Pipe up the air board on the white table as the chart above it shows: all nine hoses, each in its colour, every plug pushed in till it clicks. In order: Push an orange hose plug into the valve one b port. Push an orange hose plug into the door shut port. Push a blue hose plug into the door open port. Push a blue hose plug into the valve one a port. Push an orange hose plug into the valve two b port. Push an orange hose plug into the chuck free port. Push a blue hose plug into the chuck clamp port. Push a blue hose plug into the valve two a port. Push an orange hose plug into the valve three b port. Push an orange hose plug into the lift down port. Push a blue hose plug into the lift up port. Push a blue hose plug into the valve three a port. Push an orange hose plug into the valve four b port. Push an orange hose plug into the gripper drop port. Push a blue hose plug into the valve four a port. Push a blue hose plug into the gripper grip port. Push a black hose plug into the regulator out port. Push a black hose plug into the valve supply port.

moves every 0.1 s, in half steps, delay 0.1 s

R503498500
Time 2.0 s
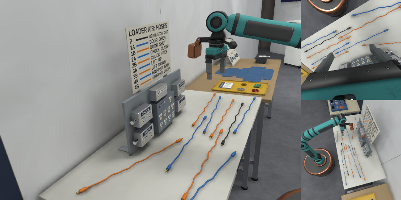C520 R570574505500600500432500427110

R507502499507498507500
R514512498516496518500
R524518497524492529500
R529522496530490535500
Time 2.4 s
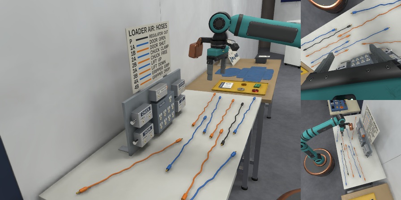C520 R572576504490599509434500425110

R527522497530490537500
R526524496531492536500
R524524498531492537500
R526524497529490538500
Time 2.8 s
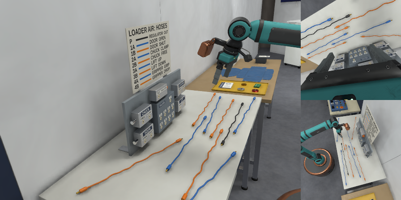C520 R576580504471593524438500422110

R526524497529490539500
R526524495528490539500
R525524496528490539500
R526524495527490540500
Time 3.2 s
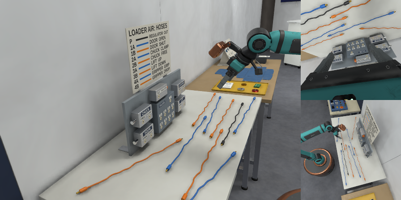C520 R580585504447577537443500418110

R526524496527490540500
R525526494526492540500
R525526495524492539500
R526526495524490539500
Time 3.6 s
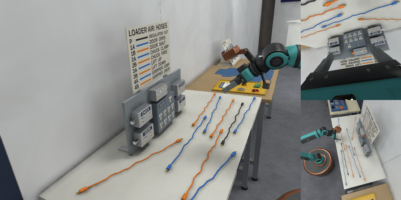C520 R584590503430556544447500415110

R524524496524490540500
R524524497523490540500
R518518496516494530500
R511510496510496517500
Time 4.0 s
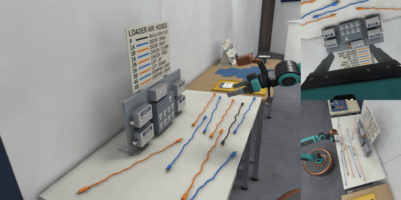C520 R588594503418535546451500413110

hold
hold
hold
hold
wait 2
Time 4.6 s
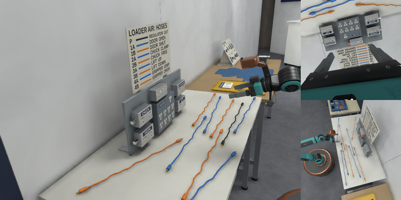C520 R588594503417532546452500412110

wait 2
E500503
E501521
E502552
E503586
E503610
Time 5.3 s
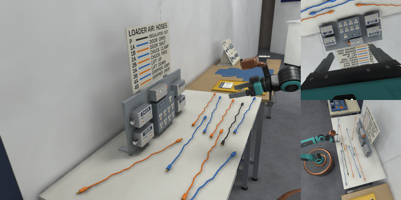C520 R588594503417532546452500412110

E504617
E503603
E502572
hold
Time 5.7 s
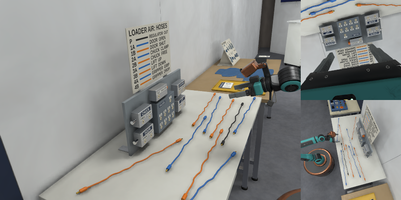C520 R588594503417532546452500412110

hold
hold
hold
hold
hold
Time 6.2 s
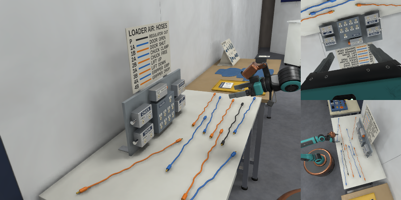C520 R588594503417532546452500412110

R489510497498510496460
R477520495495520496460
R465528495494532494460
R459532495496538493460
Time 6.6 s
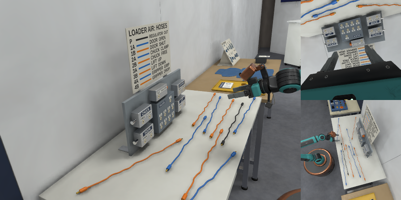C520 R585597502423535552444500417064

R453534495495544493460
R451538495495546494500
R449538494492548494500
R450542490493548493500
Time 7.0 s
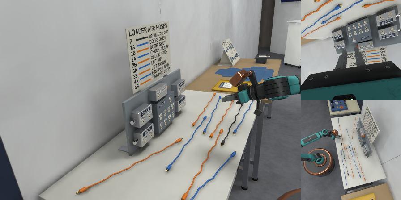C520 R577603502440540569424500435024

R450542491492548493500
R452542492492548494500
R452540493489550495500
R452542492489550494500
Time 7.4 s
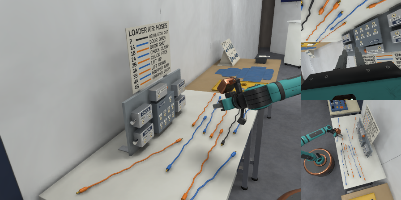C520 R568611500463546581409500459024

R451542491489548495500
R451542493489548496500
R452542493488548497500
R452542494488548498500
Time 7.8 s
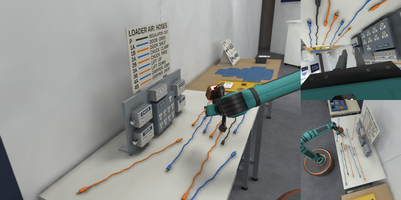C520 R560618499488552585401500487024

R452542494490548499500
R454540495490548501500
R454540494490548502500
R454540496488548503500
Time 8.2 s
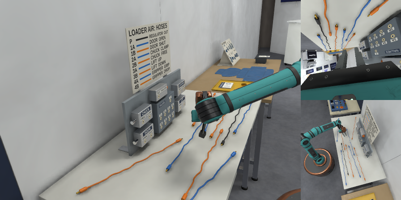C520 R551626498512557581401500515024

R453540495488548502500
R454540494490548502500
R454540493490548503500
R453540495491548504500
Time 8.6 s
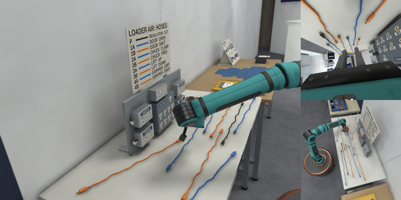C520 R543633497533563571410500543024

R453540494489548505500
R453540494491548508500
R453540495493546507500
R456538496493544508500
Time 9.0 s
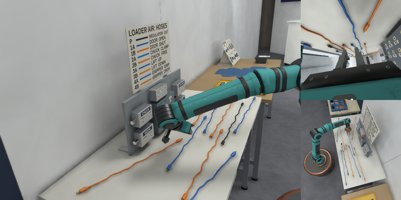C520 R534640496549568555425500567024

R461532495494538505500
R476518496496526504500
hold
hold
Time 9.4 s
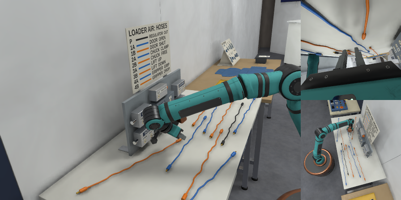C520 R528645495556570544438500579024

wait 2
R502498501
hold
R504498501
R504496501
R504496501
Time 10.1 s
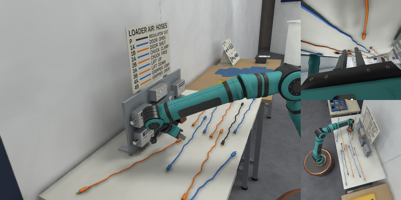C520 R529645495556570544438500579024

hold
hold
R498508532500490500504
R493520561500478500500
R489536581500470500500
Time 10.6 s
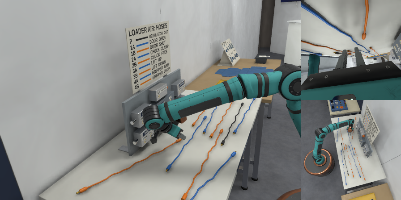C520 R528646498555570546436500577028

R489546580499470502500
R493548557499476501500
R497544534
R501536513
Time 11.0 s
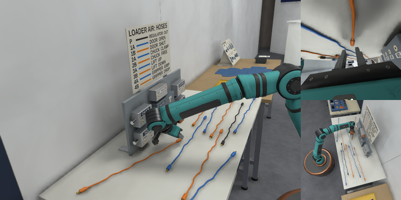C520 R526654510547571553425501566028

R501526504501498502500
R503516500
hold
hold
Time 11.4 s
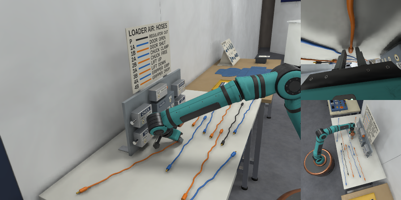C520 R526659511546571554424500565028

hold
R503496500500500500472
hold
hold
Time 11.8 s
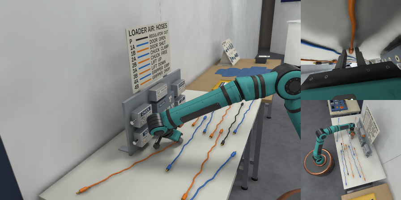C520 R526659511546571554424500565013

hold
R502496499500498500500
R500484500500492500500
R501470502500484500500
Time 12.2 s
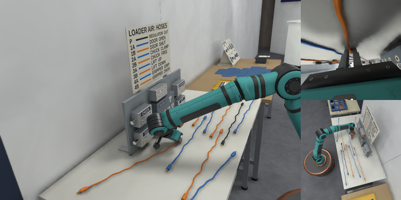C520 R526658511545571555423500564013

R501466502500472500500
R502470503500462500500
R501480504500456500500
R498484508501454502500
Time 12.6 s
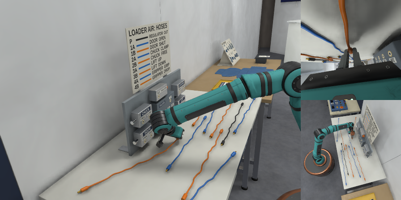C520 R526654511534571562412501547013

R496484509501454502500
R495486509501452502500
R495486510498452501500
R495486512499452502500
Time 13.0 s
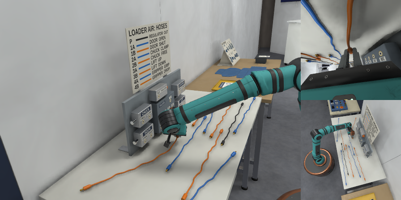C520 R525652513515571569402501521013

R495488513500452502500
R496490513500452502500
R495490512500452500500
R494490512500452500500
